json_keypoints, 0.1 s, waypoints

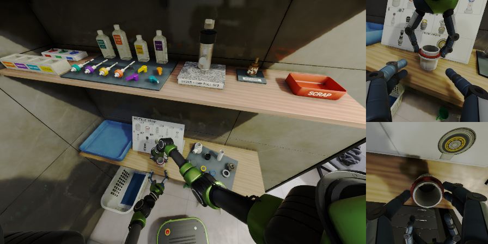R 546 119 60, 0 -2 -100, -10 -99 3, 63, tips 0 -41 145, 12 39 147, -12 40 147. L 458 129 51, 97 -3 -23, -3 -100 0, 77, tips 0 47 145, 12 -47 147, -12 -47 147. Base. Camera 112 -7 934, 68 -7 -73, -11 -99 0
{"right": {"points": [546.9, 121.6, 179.8, 550.7, 159.9, 58.7, 542.0, 77.4, 60.8], "thumb": [0.0, -40.7, 145.3], "index": [11.5, 38.6, 146.8], "middle": [-11.5, 40.0, 147.3]}, "left": {"points": [340.8, 132.6, 78.0, 456.0, 80.2, 50.9, 459.3, 176.8, 50.7], "thumb": [0.0, 46.6, 145.4], "index": [11.5, -47.2, 146.7], "middle": [-11.5, -47.2, 146.7]}, "base": [0.0, 0.0, 0.000]}

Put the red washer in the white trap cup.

{"right": {"points": [546.7, 121.8, 180.6, 551.0, 162.7, 59.5, 541.2, 74.9, 61.8], "thumb": [0.0, -43.7, 145.3], "index": [11.5, 42.2, 146.8], "middle": [-11.5, 43.4, 147.2]}, "left": {"points": [341.4, 133.6, 77.5, 456.3, 84.8, 50.7, 460.3, 172.2, 51.0], "thumb": [0.0, 43.1, 145.3], "index": [11.5, -43.6, 146.7], "middle": [-11.5, -43.6, 146.7]}, "base": [0.4, 0.4, -0.001]}
